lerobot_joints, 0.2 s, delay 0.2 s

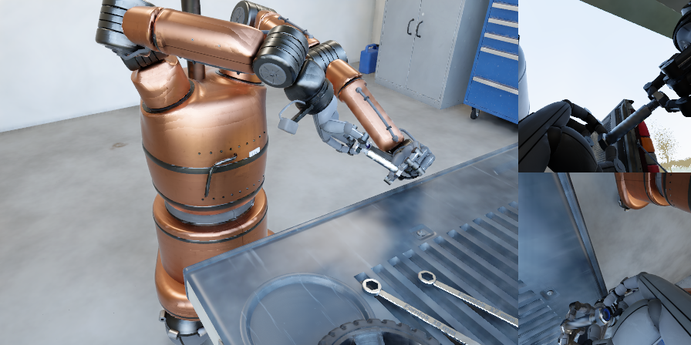R joints 22 60 53 67 145 -52 15, 661 -48 982, 77 48 -43, -61 37 -70, 17, tips 14 18 91, 14 60 91, 6 37 57, -9 35 51. L joints -6 93 -34 35 -32 -80 78, 718 -25 953, 31 -95 -10, -52 -8 -85, 7, tips 14 -25 90, 15 -52 91, 5 -38 52, -8 -36 47. Torso joints 67. Camera 1070 -562 1326, -69 50 -52, 59 81 -1
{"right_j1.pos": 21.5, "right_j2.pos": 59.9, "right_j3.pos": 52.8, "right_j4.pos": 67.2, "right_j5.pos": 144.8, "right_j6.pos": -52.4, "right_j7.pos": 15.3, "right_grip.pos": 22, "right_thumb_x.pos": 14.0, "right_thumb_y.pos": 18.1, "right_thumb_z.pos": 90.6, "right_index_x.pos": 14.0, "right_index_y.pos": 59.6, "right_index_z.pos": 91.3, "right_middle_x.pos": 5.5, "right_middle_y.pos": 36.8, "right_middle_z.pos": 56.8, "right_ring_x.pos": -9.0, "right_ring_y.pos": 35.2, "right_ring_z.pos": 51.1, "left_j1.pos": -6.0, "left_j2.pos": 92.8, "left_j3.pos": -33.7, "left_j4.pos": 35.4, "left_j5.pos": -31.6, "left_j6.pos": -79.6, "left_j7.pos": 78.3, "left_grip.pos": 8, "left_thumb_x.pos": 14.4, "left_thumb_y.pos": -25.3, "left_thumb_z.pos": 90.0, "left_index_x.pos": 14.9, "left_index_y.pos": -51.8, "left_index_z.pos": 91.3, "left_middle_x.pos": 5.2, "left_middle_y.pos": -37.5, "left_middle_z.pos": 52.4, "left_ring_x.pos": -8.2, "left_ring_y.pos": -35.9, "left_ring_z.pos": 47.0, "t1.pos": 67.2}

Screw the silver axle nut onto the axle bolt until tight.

{"right_j1.pos": 21.0, "right_j2.pos": 57.7, "right_j3.pos": 51.4, "right_j4.pos": 69.9, "right_j5.pos": 141.9, "right_j6.pos": -51.6, "right_j7.pos": 14.6, "right_grip.pos": 20, "right_thumb_x.pos": 13.8, "right_thumb_y.pos": 19.6, "right_thumb_z.pos": 89.9, "right_index_x.pos": 14.0, "right_index_y.pos": 59.9, "right_index_z.pos": 91.3, "right_middle_x.pos": 5.5, "right_middle_y.pos": 36.8, "right_middle_z.pos": 61.8, "right_ring_x.pos": -8.5, "right_ring_y.pos": 34.0, "right_ring_z.pos": 54.9, "left_j1.pos": -6.2, "left_j2.pos": 92.5, "left_j3.pos": -33.7, "left_j4.pos": 35.9, "left_j5.pos": -31.6, "left_j6.pos": -79.8, "left_j7.pos": 78.2, "left_grip.pos": 0, "left_thumb_x.pos": 16.0, "left_thumb_y.pos": -34.0, "left_thumb_z.pos": 86.4, "left_index_x.pos": 15.9, "left_index_y.pos": -44.4, "left_index_z.pos": 87.7, "left_middle_x.pos": 5.2, "left_middle_y.pos": -37.5, "left_middle_z.pos": 52.3, "left_ring_x.pos": -8.2, "left_ring_y.pos": -35.9, "left_ring_z.pos": 46.9, "t1.pos": 67.2}
